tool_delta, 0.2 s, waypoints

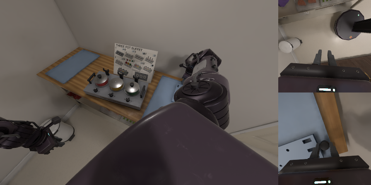R 433 680 601, 0 100 0, 65 0 76, 32. L -409 543 61, 0 100 0, 75 0 -66, 20. Base. Head -45 55. Camera 724, 0 82 57, 100 0 0

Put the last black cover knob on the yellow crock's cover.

R500500477500500500490 L500500500500500500500 B500500500
